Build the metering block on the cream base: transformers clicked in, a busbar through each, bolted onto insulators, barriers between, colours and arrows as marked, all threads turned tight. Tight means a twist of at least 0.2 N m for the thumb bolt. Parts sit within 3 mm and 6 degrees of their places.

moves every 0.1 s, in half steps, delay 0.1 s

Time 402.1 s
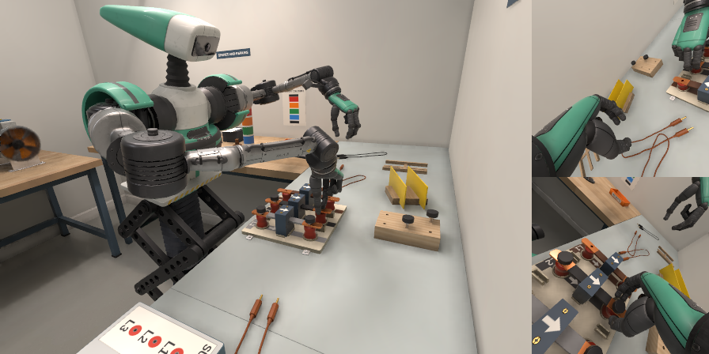C521 R536584425500600499523501597035t515522625i524571625m507571625r490540566l478539560e461531362 L566553494500600500432500573032t515476625i523430625m506430625r490460566l478461559e501522579

R501498501500392500500
R500500500500392500500e570482592
R501498499499392501500
R503498497497392500500
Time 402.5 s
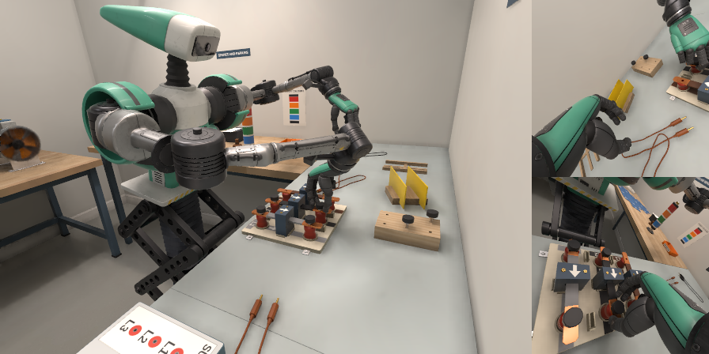C521 R536584425500600501449499586035t515522625i523571625m507571625r490540566l478539560e475532378 L566554494500600500432500573032t515476625i523430625m506430625r490460566l478461559e502522579

R500498500497392500500
R500498500497406500500e529480582
R501496499497442500500
R501498496496478499500
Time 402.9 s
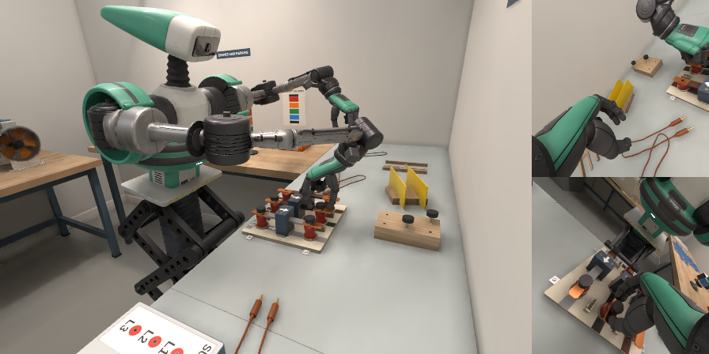C521 R536585425499600502405499531035t515522625i523571625m507571625r490540566l478539560e484529397 L566554494500600500432500573032t515476625i523430625m506430625r490460566l478461559e502522578

hold
hold
hold
Rt500502500i500499500m500499500
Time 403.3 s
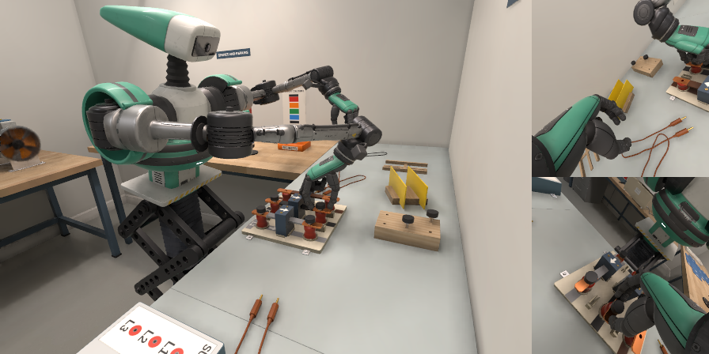C521 R537585425500600500402500521035t515522625i523571625m507571625r490540566l478539560e485528399 L566554494500600500432500573032t515476625i523430625m506430625r490460566l478461559e502522578

R500498500t500507500i500494500m500493500
Rt500511500i500489500m500489500
Rt500509498i500496499m499496498r500500499l501501499
Rt502523492i499489496m499490495r500500498l501501498
R500500500t504537482i498484493m499483491r500500497l501500497
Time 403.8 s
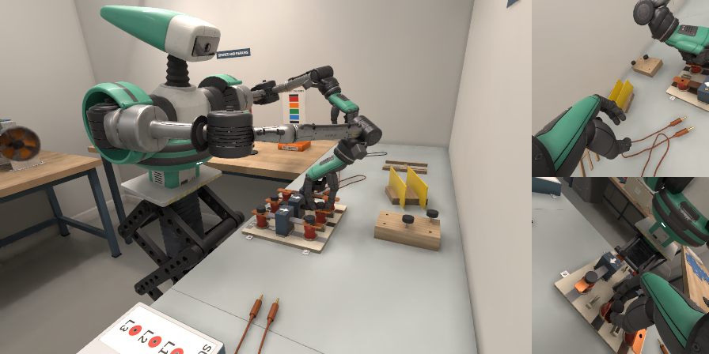C521 R537584425500600500402500521021t515529625i524564625m507564626r490540566l479539560e485528399 L566554494500600500432500573032t515476625i523430625m506430625r490460566l478461559e502522579

R499498501500502500500t506542477i497480492m499480490r500500497l501500497
R499498501500532500500t505540478m499481491r500500497
R497500500501576499500t505541478i496480492m499480491r500500497l501500497
R496500502501608499500r500500497e464514403
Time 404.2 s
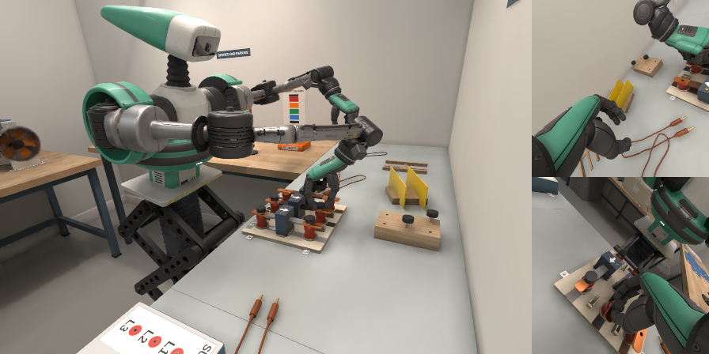C521 R537585425500600499404500529016t515532623i524563624m506563624r490540562l479539556e485528398 L567554494500600500432500573032t515476625i523430625m506430625r490460566l478461559e502522579

R496500502501618499500i497479492l500500498
R497502503501620499500i498480492r500501497l500500498e439510386
R499502504500620497500
R499502504500618497500t510539479i497483493l500501498
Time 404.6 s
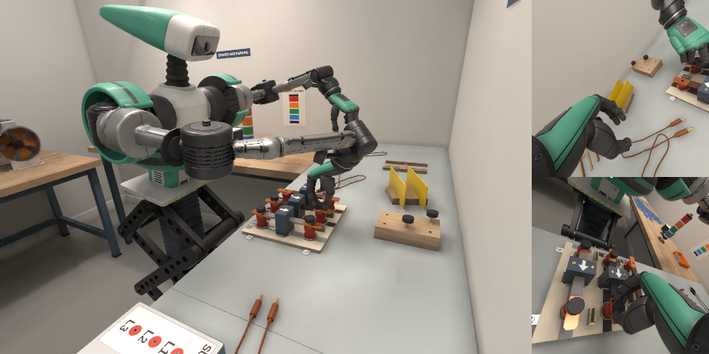C521 R537584424500600499453501588016t512532623i524562624m508564624r490540559l479539554e475531377 L566554494500600500432500573032t515476625i523430625m506430625r490460566l478461559e502522578

R500502503501618499500t512538481i497485494m497480491r500501498e426488418
R503502503501612499500t514536482i497487495m497481491
R504502501500604497500t515535483i497488496m498481492r499501499l500501499
R503502500500598497500t517534484i496489496r499502499e463450469
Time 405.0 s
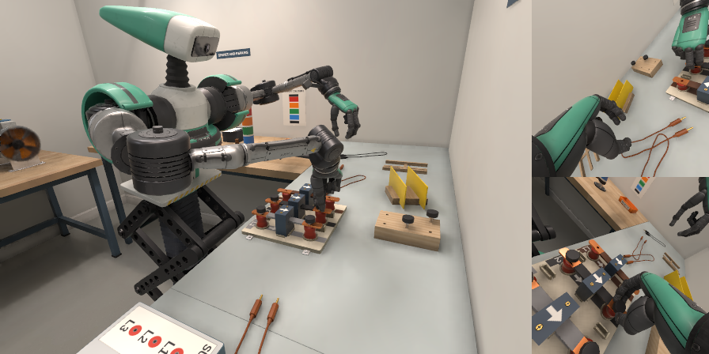C521 R536584425499600499531501595015t507532623i525559623m506564624r490541557l479540552e460528361 L566553494500600500432500573032t515476625i523430625m506430625r490460566l478461559e502522578

R503502500500592497500t519533485i496490496m499482492l500501499
R500502500499586499500t521531486e488474492
R499500501497586500500t522530488m497484493e497520497
R503500500497596497500t523529487i497490496e509552508
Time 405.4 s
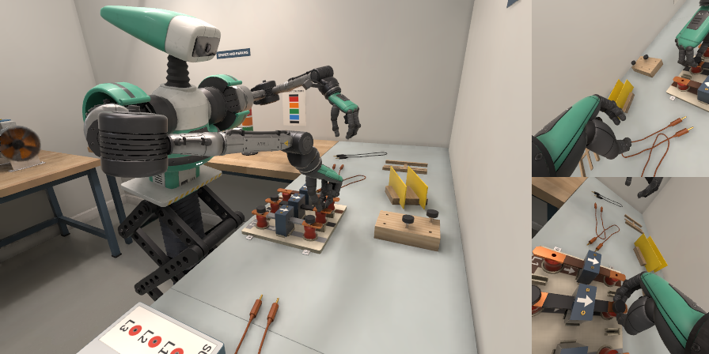C521 R536584425499600500581500559014t504533622i524560624m507564625r490543556l478541551e455520356 L566554494500600500432500573032t515476625i523430625m506430625r490460566l478461559e502522579

R504500498497608497500t524530486m498481491
R500498503500616497500i497486495m500484493
R498496509500608497500t522530486i497482493m500491496
R499496516499568499500t510529487i498484494m501495498
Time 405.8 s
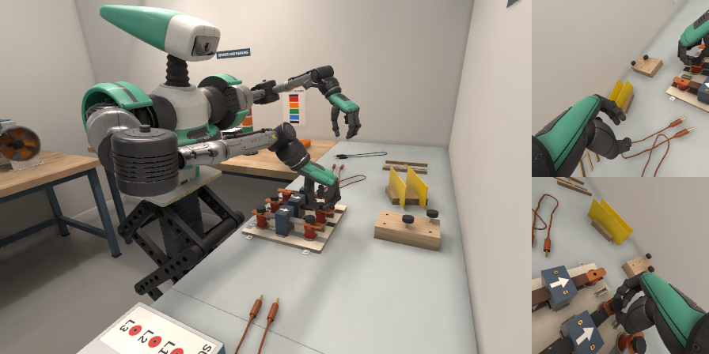C521 R536584423500600500600500491008t508536622i524564625m505554621r490543556l478541551e459528359 L566553494500600500432499573032t515476625i523430625m506430625r490460566l478461559e502522578

R501496517497526500500t510526488m500498499
Rt511522490i497486495m500499500
Rt511522492i497484496m500497500
Rt511520493i497485496m500498500
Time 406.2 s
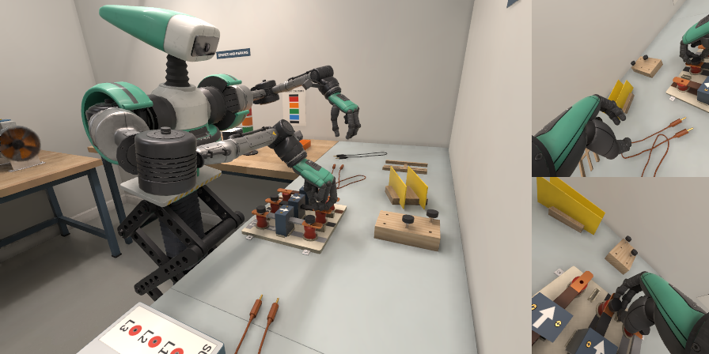C521 R536584423501600500592499461004t506539621i525563625m505552620r490543556l478541551e464530364 L566553494500600500432499573032t515476625i523430625m506430625r490460566l478461559e502522578

Rt510511497i498491498m501503502r500499502l500499501
Rt510495501i499501499m501513504r500499504l501498505
Rt509485503i499507500m501519505r500498508l501497506
Rt510483503i499507500m501520505l501499507
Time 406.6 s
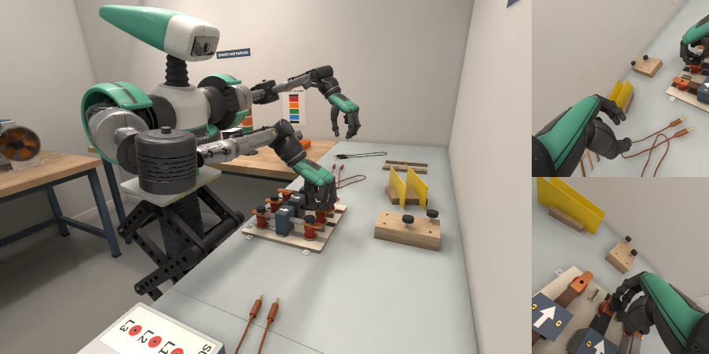C521 R536584423501600500592499461010t507536622i525566625m505556622r490542559l478540553e464530364 L566553494500600500432500573032t515476625i523430625m506430625r490460566l478461559e502522578

Rt509487502i499506500m501514502r500500504
Rt503494501i500502500m501505501r500500502
Rt499500500m501500500r500500502l500500501
Ri500499500m500497500
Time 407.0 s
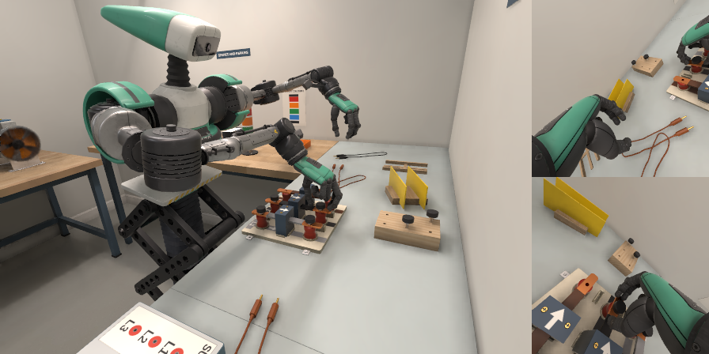C521 R537584426500600500593500462038t517520625i524572625m507574626r490541565l479539559e465530365 L567554495500600500432500573032t515476625i523430625m506430625r490460566l478461559e501522579

hold
hold
Rt500501500m500499500
Rt500507500i500494500m500494500
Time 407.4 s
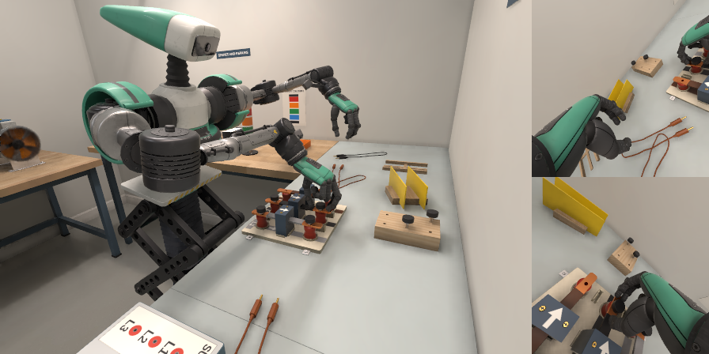C521 R536584425500600500592500462034t515522625i524571625m507571626r490541566l478539559e465530365 L566554494500600500432500573032t515476625i523430625m506430625r490460566l478461559e501522579

R500498497500508500500t500511500i500489500
R500498497500540500500t500506500i500495500m500494500e524498524
R500498500500574500500t500505500i500495500m500494500
R500498503499594499500t501509497i499495498m499496498e555512568
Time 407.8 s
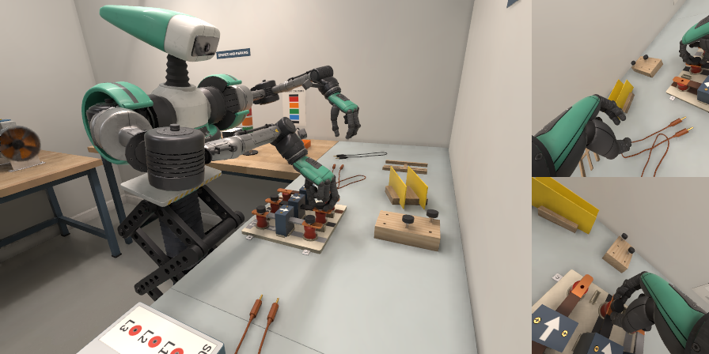C521 R536584425500600500584500446021t515529625i524564626m507565626r490541566l478539559e466530366 L566553494500600500432500573032t515476625i523430625m506430625r490460566l478461559e502522579

R500498503499592499500t503525491i498487496m499489495r500500498l501500498e552496571
R499498501499560499500t507539481i496480492m499482490r500500497
R500496500499526499500t507535484i497482493m499483492l501501497
R499496499t508530487i497485494m499484493r500500497
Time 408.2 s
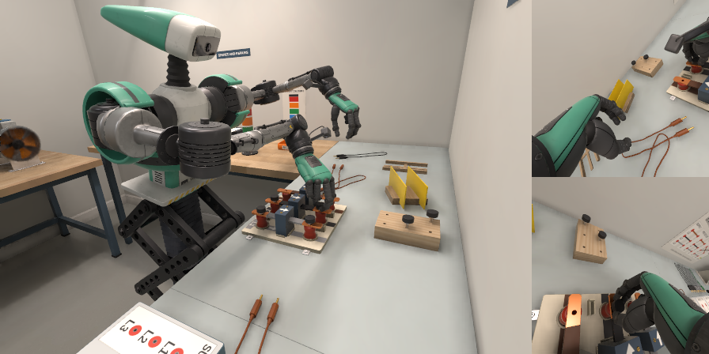C521 R537584425500600500547500412016t512532624i524562625m507564625r490541564l479539558e476530378 L567554495500600500432500573032t515476625i523430625m506430625r490460566l478461559e502522579

Rt509533485i497483493m499483492r500500497l501500497
R499496499499504501500t510535483i496481493m500481491l500500498e503488503
R500496497500532500500t510533484i496483493m499483492r500500497l500500498e517470523
R500496497500558500500t510531486i496484494m499484493l500500498e526456542
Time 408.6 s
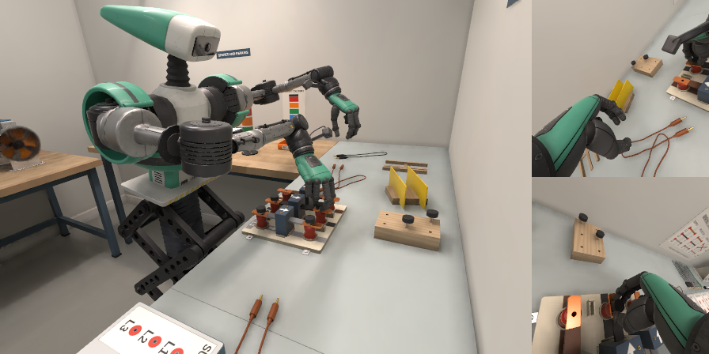C521 R536584425500600500544500410016t512532624i525562625m507564625r490540561l479540555e476529379 L566554494500600500432500573032t515476625i523430625m506430625r490460566l478461559e502522579

R499496499500548500500t511529487i496486494m498485493r500501497l500501498
R497494497500522500500t513527489i497487495m500486493l500501498
R497494497500506500500t516525490i497488496m499486494r500501498e502492504
Ri497489496r500501498l500501499
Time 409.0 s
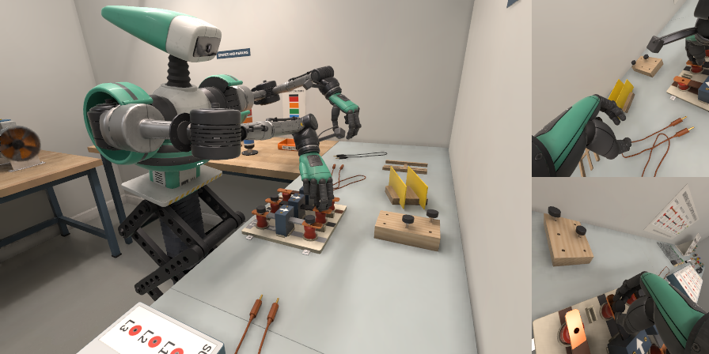C521 R537584425500600500519500402015t508532623i524560625m506564625r490541558l478541552e480524385 L567554494500600500432500573032t515476625i523430625m506430625r490460566l478461559e502522579

Rt517525490l500501499
Rt513519494i498492497m500490496
Rt504507499i499497499m500497499r500500501
R496496499t499500500i500501500m500501500l500499501
Rt499499500m500501500
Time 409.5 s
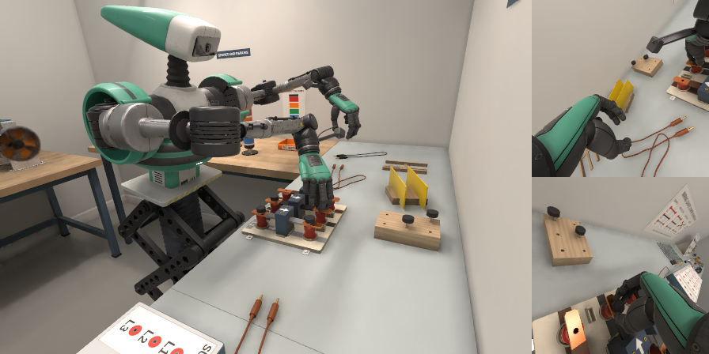C521 R537584425500600500519500402017t509531624i525561625m506564625r490542556l478542551e480523385 L567554494500600500432500573032t515476625i523430625m506430625r490460566l478461559e502522578

R497498500t500499499i500501500m500502500
Rt500498500i500501500m500503500
Rt501494500i500505500m500506500r500499501l501500501
Rt504493501i499507500r500500503
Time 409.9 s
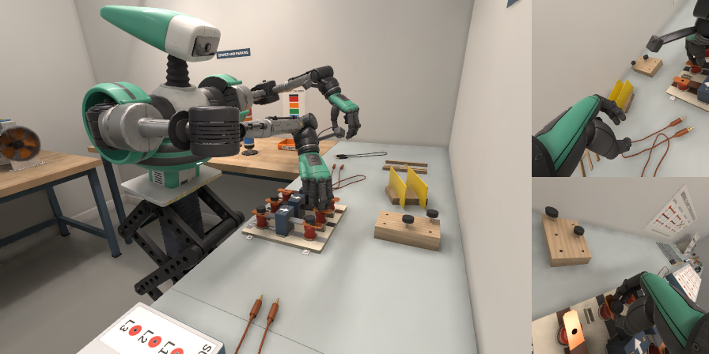C521 R536584425500600500518500402022t508528624i525564625m506567625r490542557l478541552e480523385 L566554494500600500432500573032t515476625i523430625m506430625r490460566l478461559e502522578

Rt505495500m500502500r500499504l501499505
Rt505499500i499503500
R500496500r500498504
R504478498500498500500t502501500l500500502e500476500
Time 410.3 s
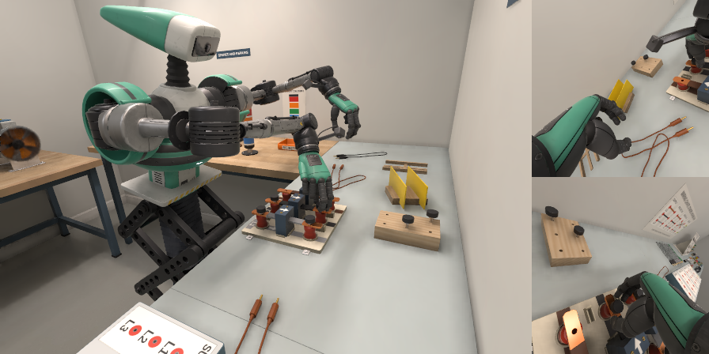C521 R536584425500600500518500402033t513523624i524570625m506571625r490541561l479540556e480523385 L566554494500600500432500573032t515476625i523430625m506430625r490460566l478461559e502522578

R510458495500494500500r500499503l500500502e497456497
R532458486500482500500e496458496
R558470474500470500500e494470495
R589486461500454500500r500501501l500500501
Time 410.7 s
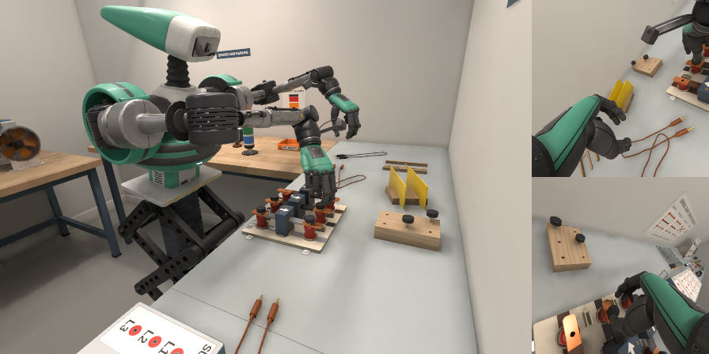C521 R539578424500600500524500403032t514523624i524570625m506570625r490539565l479540559e480517385 L566553494500600500432500573032t515476625i523430625m506430625r490460566l478461559e502522578

R611496451500442500500
R620502447500436500500r500501501
R622502448500436500500
R616502451501438499500
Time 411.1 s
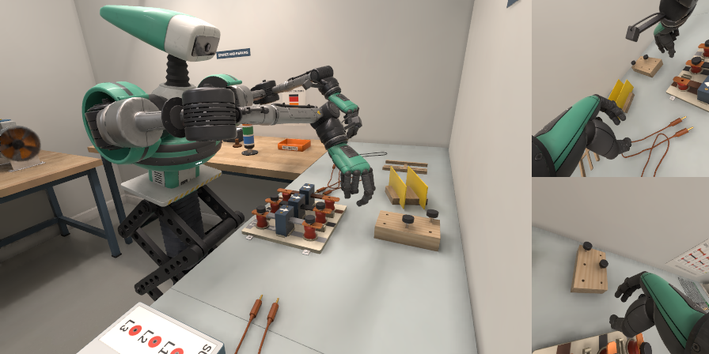C521 R560576415499600500557501418032t514524624i524570625m506570625r490540566l478540559e479516384 L566554494500600500432500573032t515476625i523430625m506430625r490460566l478461559e502522579

R608502454501442499500
R584502463500454497500
R561502474500466497500
R533500487500482497500
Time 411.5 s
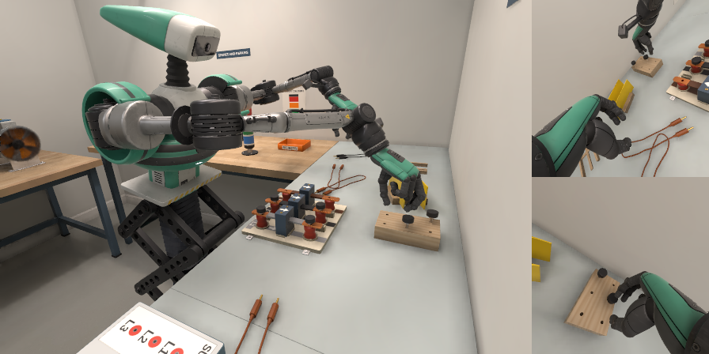C521 R581577406499600500584501446032t514524624i524570625m506570625r490540566l478540559e481521388 L566554494500600500432500573032t515476625i523430625m506430625r490460566l478461559e501522579

hold
hold
hold
hold
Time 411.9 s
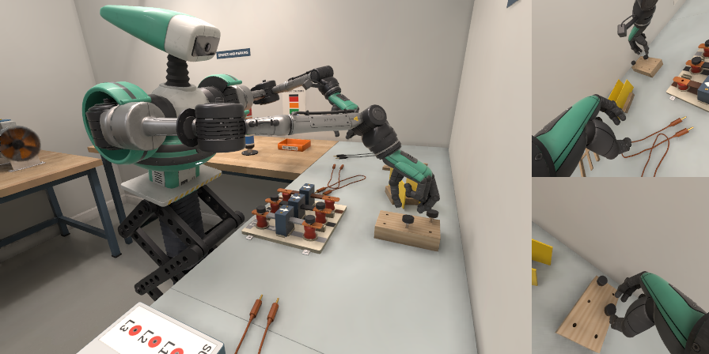C521 R585577404500600500588500453032t514524624i524570625m506570625r490540566l478540559e482522390 L566554494500600500432500573032t515476625i523430625m506430625r490460566l478461559e502522579

hold
R500518500
R500534500
R499544499
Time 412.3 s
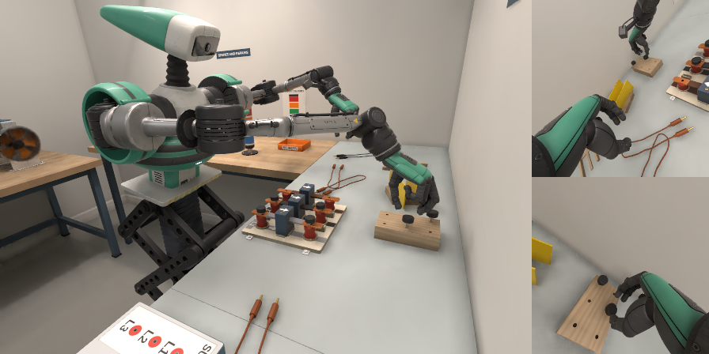C521 R585579404500600500588500453032t514524624i524570625m506570625r490540566l478540559e482523390 L566553494500600500432500573032t515476625i523430625m506430625r490460566l478461559e502522579

R499536499e500510500
R499524499
hold
hold
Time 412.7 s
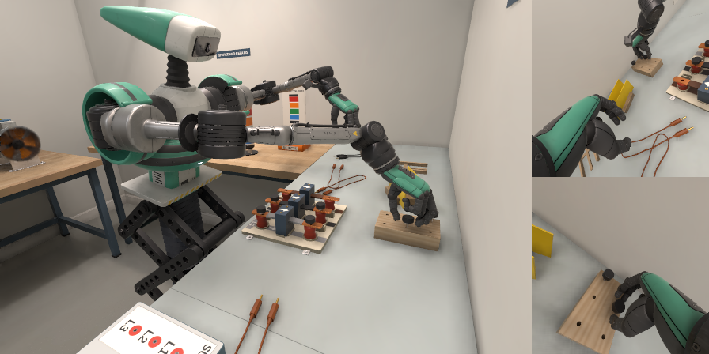C521 R585586404500600500588500453032t514524624i524570625m506570625r490540566l478540559e482526391 L566554494500600500432500573032t515476625i523430625m506430625r490460566l478461559e502522578

hold
Rt501502500i500497500m500497500
Rt501507500i500492500m500492500
Rt501501500i500499500m500499500
Rt500507499i500497499m500497499r500500499l501500499
